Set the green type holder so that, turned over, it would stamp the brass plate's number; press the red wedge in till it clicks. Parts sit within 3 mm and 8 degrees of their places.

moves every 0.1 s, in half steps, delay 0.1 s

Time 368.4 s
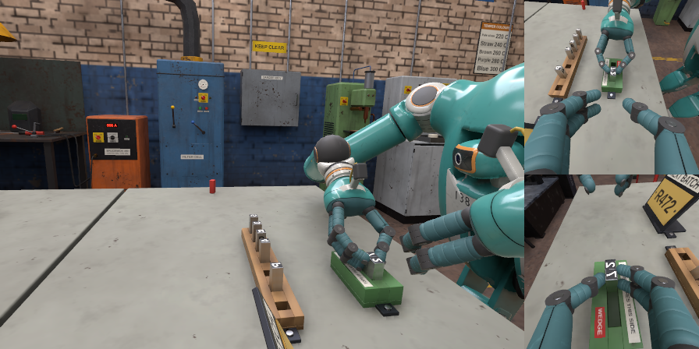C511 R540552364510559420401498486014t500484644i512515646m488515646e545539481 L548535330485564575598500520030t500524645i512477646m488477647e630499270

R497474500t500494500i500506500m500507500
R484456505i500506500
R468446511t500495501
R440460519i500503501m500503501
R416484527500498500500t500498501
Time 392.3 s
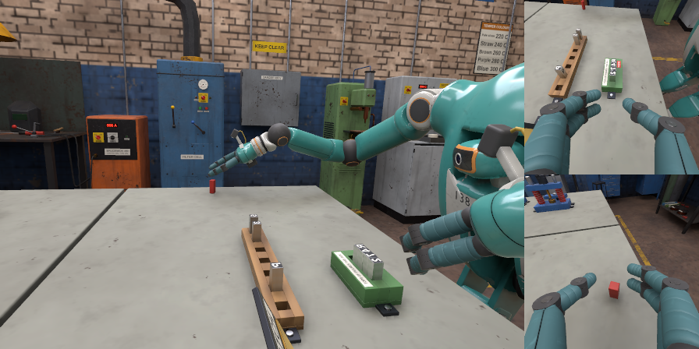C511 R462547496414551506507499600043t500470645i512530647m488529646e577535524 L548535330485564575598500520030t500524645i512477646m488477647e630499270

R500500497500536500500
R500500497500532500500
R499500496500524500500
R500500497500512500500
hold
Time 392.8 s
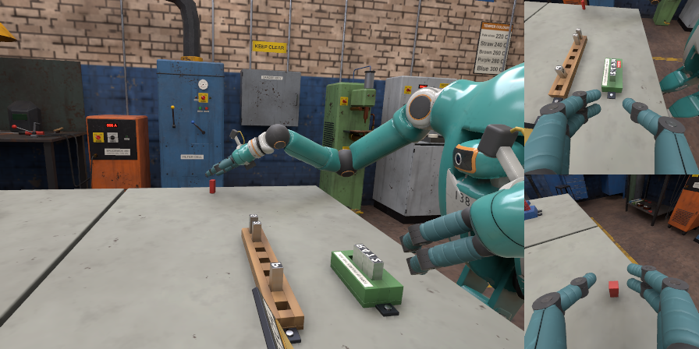C511 R462546496418551527531500595043t500470645i512530647m488529646e572541516 L548536330485564575598500520030t500524645i512477646m488477647e629499270

hold
hold
hold
R500512503500498500500t500508501i500491500m500492501
R497526507500496500500t500511501i500488500m500489501e513502508
R499534506500496500500t500512500i500488500m500488500e514506505
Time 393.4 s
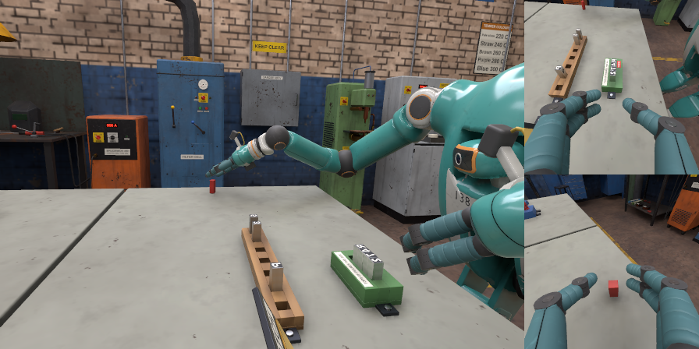C511 R462548496418551526530500595036t500473646i512526647m488526647e572541515 L548536330485564575598500520030t500524645i512477646m488477647e630499270

R500536503t500509500i500492500m500491500e512510499
R500534500t500506498i500495499m500495499
R499526498t500503500i500496500m500497500
R500516500t500504499i500496499m500496499
Rt500511496i500492497m500491497
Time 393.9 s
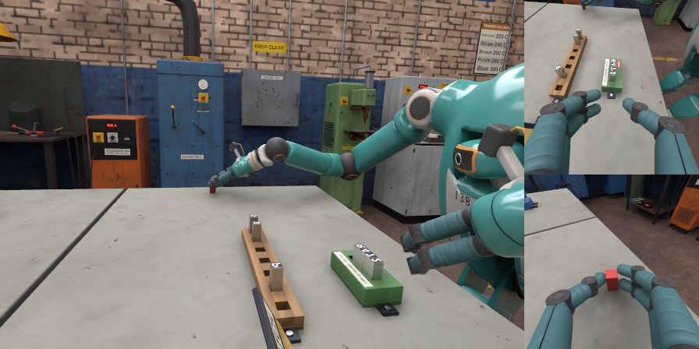C511 R462557497418551525529500596014t500484645i512515647m488516647e575544515 L548535330485564575598500520030t500524645i512477646m488477647e630499270

Rt500517492i500487495m500487495
Rt500518491i500487494m500486494
Ri500486494
hold
Ri500486495
hold
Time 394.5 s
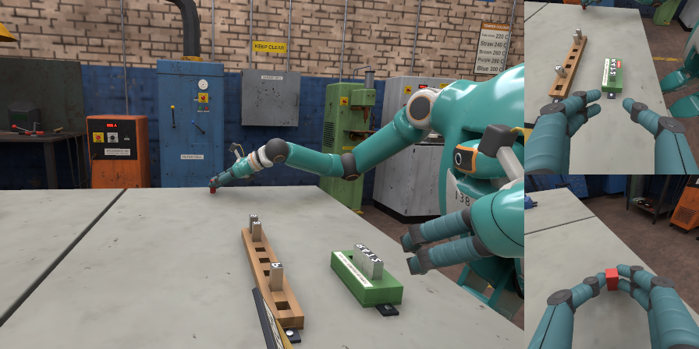C511 R462557497418551525529500596011t500487644i512514646m488514646e575544515 L548536330485564575598500520030t500524645i512477646m488477647e630499270

hold
R500498500
R500484500
R500466497
R506440491500496500500e488474514
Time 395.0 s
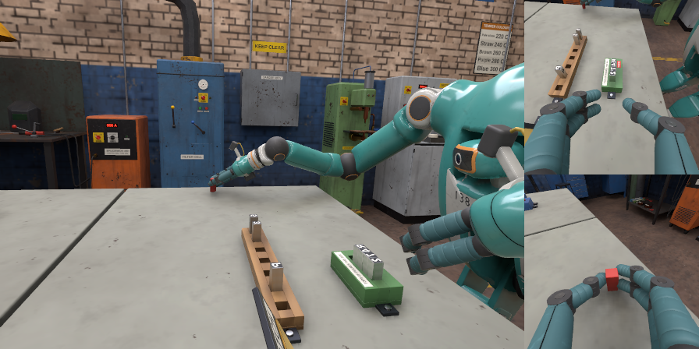C511 R462553496418551525529500596011t500487644i512514646m488514646e574543516 L548535330485564575598500520030t500524645i512477646m488477647e630499270

R513424481500490500500e489466523
R528440460500478500500e506474525
R543472440502468499500e523486525
R548488430501464502500e530492525
R549498428500462500500e531494522
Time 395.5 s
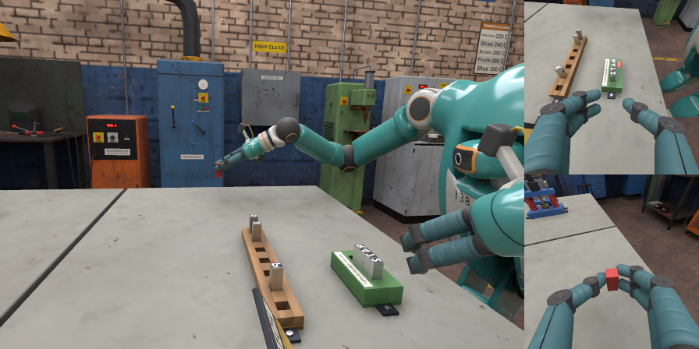C511 R469541486414551510511499599011t500487644i512514646m488514646e575538521 L548535330485564575598500520030t500524645i512477646m488477647e630499270

R549502428500462500500e530492521
R549498428500462500500
R549500428502462499500
R547500429500462500500
R547500429500462500500e512484516
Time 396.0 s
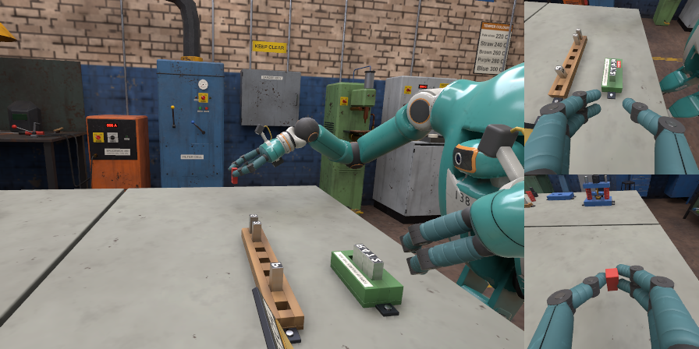C511 R482541465416551479475498597011t500487644i512514646m488514646e582535526 L548536330485564575598500520030t500524645i512477646m488477647e630499271

R549500428500462500500e505478516
R547500429500462500500
R547500429500462500500
R546498430500462500500
R546500427500462500500
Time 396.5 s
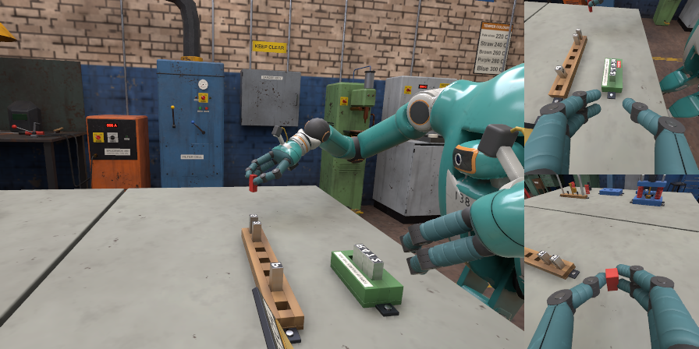C511 R496541444429551452443498582011t500487644i512514646m488514646e583531529 L548535330485564575598500520030t500524645i512477646m488477647e629500270

R546500427500462500500
R546500427502462499500
R546498430502462499500e465472496
R546498427500462500500e461476491
R546500427500462500500
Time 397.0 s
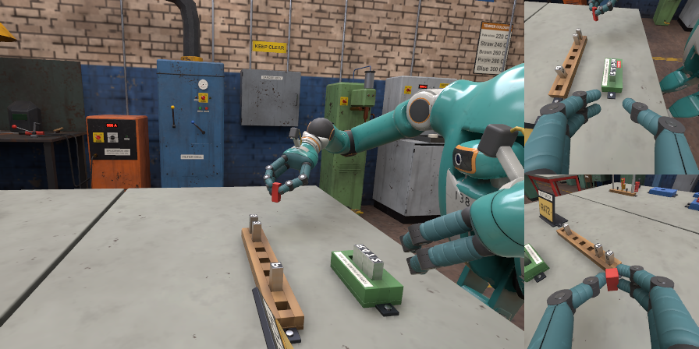C511 R510541422453552429416497553011t500487644i512514646m488514646e574524528 L548535330485564575598500520030t500524645i512477646m488477647e629499270

R546500427499462498500
R546498427500462500500
R545500426500462500500
R543500427502464499500
R545498426502462499500
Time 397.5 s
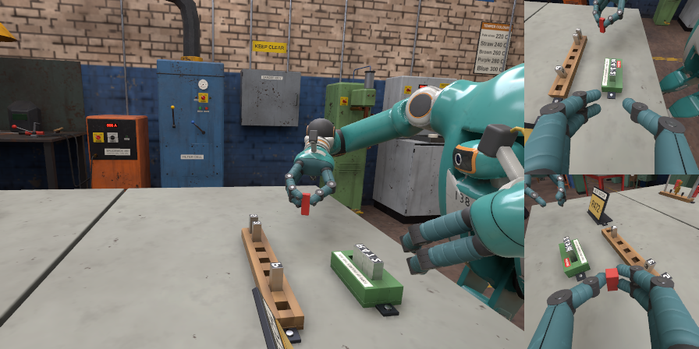C511 R522541403478552418403497524011t500487644i512514646m488514646e564525521 L548535330485564575598500520030t500524645i512477646m488477647e629500270

R547498424500462500500
R545502426500462500500
R543508430500466500500
R536514434500470500500
R523522454500482500500
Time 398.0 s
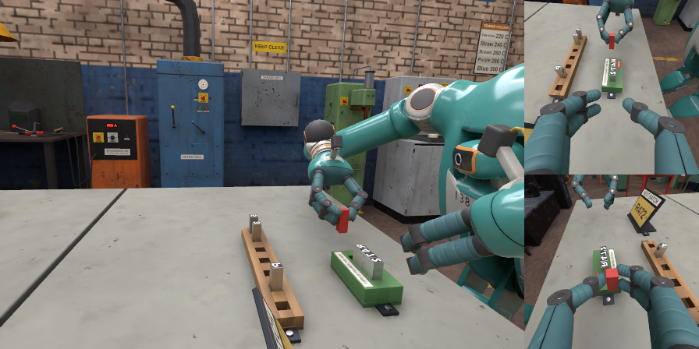C511 R536542383507553415401497490011t500487644i512514646m488514646e551530504 L548536330485564575598500520030t500524645i512477646m488477647e629500270

R511526475500492500500
R503520490
R500510497
hold
hold
